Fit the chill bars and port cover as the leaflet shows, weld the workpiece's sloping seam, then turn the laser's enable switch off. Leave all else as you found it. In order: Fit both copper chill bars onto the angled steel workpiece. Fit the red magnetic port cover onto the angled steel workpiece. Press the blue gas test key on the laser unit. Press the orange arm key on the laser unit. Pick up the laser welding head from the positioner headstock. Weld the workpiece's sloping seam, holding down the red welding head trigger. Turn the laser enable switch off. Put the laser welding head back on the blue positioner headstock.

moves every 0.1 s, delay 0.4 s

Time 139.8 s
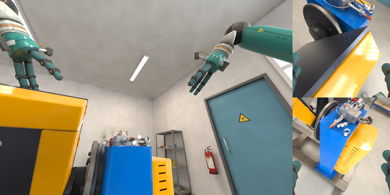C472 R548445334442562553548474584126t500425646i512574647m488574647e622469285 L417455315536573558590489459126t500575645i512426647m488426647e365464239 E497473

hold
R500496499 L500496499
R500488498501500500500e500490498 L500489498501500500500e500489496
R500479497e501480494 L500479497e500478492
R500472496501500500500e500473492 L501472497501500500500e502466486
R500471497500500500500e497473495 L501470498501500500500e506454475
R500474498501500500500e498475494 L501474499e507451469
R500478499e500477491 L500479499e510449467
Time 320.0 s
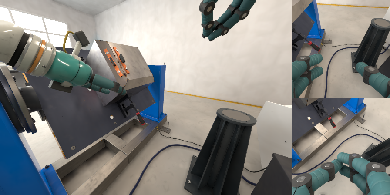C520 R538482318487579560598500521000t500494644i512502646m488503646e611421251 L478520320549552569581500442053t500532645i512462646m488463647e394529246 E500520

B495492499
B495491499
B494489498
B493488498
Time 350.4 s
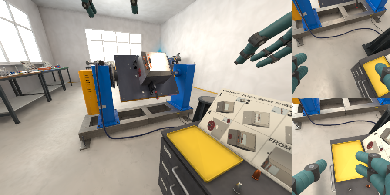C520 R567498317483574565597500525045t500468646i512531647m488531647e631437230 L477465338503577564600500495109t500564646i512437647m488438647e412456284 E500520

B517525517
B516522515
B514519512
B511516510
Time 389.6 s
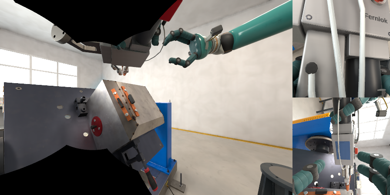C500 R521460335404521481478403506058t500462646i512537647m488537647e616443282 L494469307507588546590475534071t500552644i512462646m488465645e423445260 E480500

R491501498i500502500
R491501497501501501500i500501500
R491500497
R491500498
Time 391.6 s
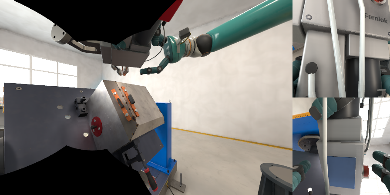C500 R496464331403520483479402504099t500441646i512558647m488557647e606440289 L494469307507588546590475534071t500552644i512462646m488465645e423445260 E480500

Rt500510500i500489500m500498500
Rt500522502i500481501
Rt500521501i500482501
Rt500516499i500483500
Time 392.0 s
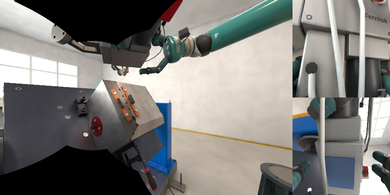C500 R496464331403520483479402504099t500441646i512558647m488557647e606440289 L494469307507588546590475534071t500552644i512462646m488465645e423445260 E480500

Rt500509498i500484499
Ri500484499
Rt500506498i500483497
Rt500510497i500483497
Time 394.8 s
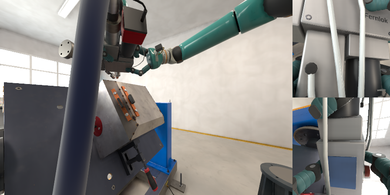C500 R481463352404522480477403505060t500470646i512539648m488556647e581442303 L480468328509588546589472537071t500551644i512462646m488465645e421448261 E480500

hold
hold
hold
hold
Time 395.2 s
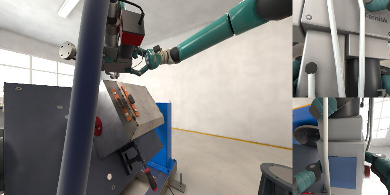C500 R480463354405522480476403505060t500470646i512539648m488556647e578443304 L479468330509588546588472537071t500551644i512462646m488465645e421449261 E480500

R500504503t500501500i500499499m500495500 L500498501
R499508507 L499502504
R498508507i500499499m500495500 L498503505
R498503504i500500499m500495500 L498498503
Rt500502499m500495500
R500499498m500499500
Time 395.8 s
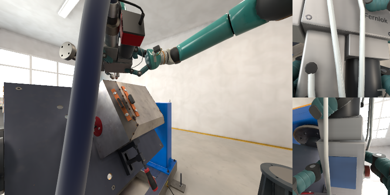C500 R480464354405522480476403505060t500469646i512539648m488555647e577444304 L479468331509588546588472537071t500551644i512462646m488465645e421449261 E480500

Rt500512497i500492499m500493500
Rt500522494i500484498m500485500
Rt500528490i500479496m500478499
Ri500478496m500481499 L500493497
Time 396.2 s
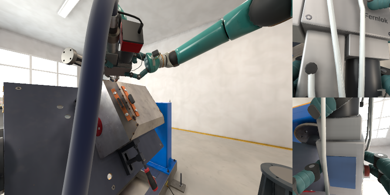C500 R479466357405523480476403505060t500468646i512540647m488550647e575446305 L479471333509588546589472537071t500551644i512462646m488465645e422450261 E480500

Rt500527490i500476495m500482498
hold
hold
E501500
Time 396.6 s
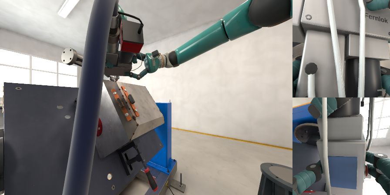C500 R479467357405523480476403505054t500471645i512539646m488546647e575446306 L479471333509588546588472537071t500551644i512462646m488465645e421450261 E480500

E516500
E543500
E570500
E583500
E573500
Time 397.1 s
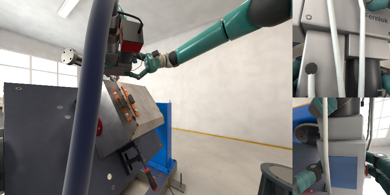C500 R479467357405522480476403505054t500471645i512539646m488546647e575446306 L479471333509588546589472537071t500551644i512462646m488465645e421450262 E480500

hold
hold
hold
hold
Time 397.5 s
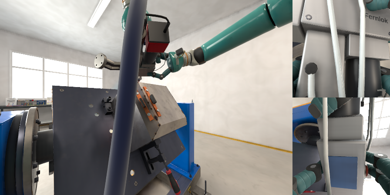C500 R510467358403522503478403510054t500471645i512539646m488546647e591446286 L504471335520588543595472515071t500551644i512462646m488465645e431450279 E494500

hold
hold
hold
R500500501 L499495500
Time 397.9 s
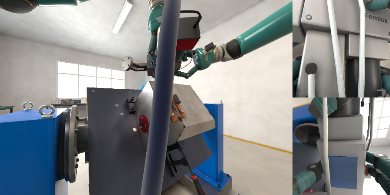C500 R530467355404522518480403514054t500471645i512539646m488546647e599446271 L521471333526588539596472500071t500551644i512462646m488465645e440450290 E503500

R500501504 L498496502
R499502504 L498497503
R499501503 L498496502
R500500501 L499495500
R500499500 L499494499
hold
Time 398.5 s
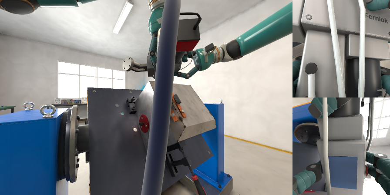C500 R530467356404523518480403514054t500471645i512539646m488546647e598447272 L521472335526588539596472500071t500552644i512462646m488465645e440451290 E503500

R500499499
hold
hold
hold
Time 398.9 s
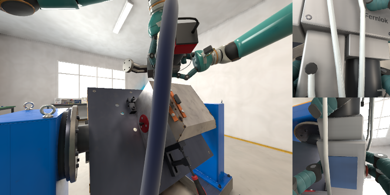C500 R530468358404522518480403514054t500471645i512539646m488546647e597448273 L521472336526588539596472500071t500551644i512462646m488465645e441451290 E503500

hold
R501501498 L499496497
R501503497 L500497496
R501504497 L500498496
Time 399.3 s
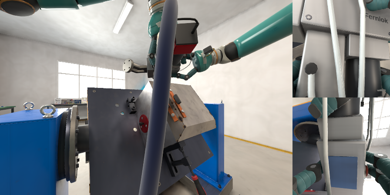C500 R530468358404522518480403514054t500471645i512539646m488546647e597448273 L521472336526588539596472499071t500551644i512462646m488465645e441451290 E503500

R502503497 L500497495
R502503497 L500497495
R502503497 L501497496
R502503497 L501497496
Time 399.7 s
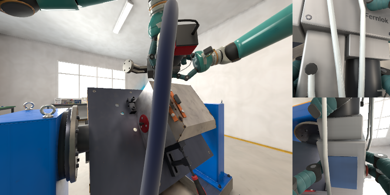C500 R530469358404522518480403513054t500471645i512539646m488546647e597448273 L521473336526588539596472499071t500551644i512462646m488465645e440452290 E503500

R502503496 L501497495
R502503496 L500497495
R502503496 L500497495
R502502497 L501497496
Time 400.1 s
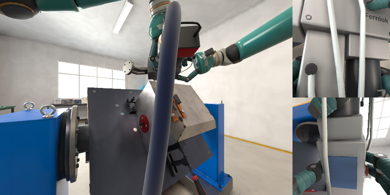C500 R531470357404522518480403513054t500471645i512539646m488546647e598449272 L521475335526588539596472500071t500552644i512462646m488465645e440453291 E503500

R502502497 L501497496
R502503496 L501497495
R502503496 L500497495
R502502496 L500497495
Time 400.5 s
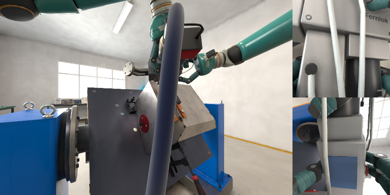C500 R532472356404522518480403513054t500471645i512539646m488546647e600449272 L522477334526588540596472500071t500552644i512462646m488465645e440453291 E503500

R502502497 L500497496
R502502497 L501497496
R502502497 L501497496
R501501497 L500496496
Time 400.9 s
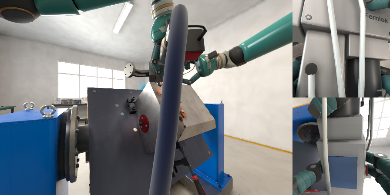C500 R532474355404522518480403513054t500471645i512539646m488546647e601449271 L523478333526588540596472500071t500552644i512462646m488465645e440454291 E503500

R500500498500500500500
hold
hold
hold
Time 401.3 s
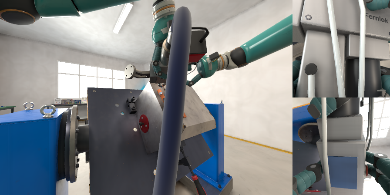C500 R533475354404522518480403513054t500471645i512539646m488546647e602450270 L523480332526588540596472500071t500552644i512462646m488465645e440455291 E503500

hold
R501500498 L500495497
R501502496 L500496496
R502503496 L501497495
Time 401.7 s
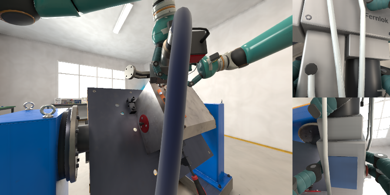C500 R533475354404522518480403513054t500471645i512539646m488546647e602450270 L523480332526588540596472499071t500551644i512462646m488465645e440455291 E503500

R502503496 L501497495
R501503496 L500497495
R501503496 L500497495
R501502496 L501497496
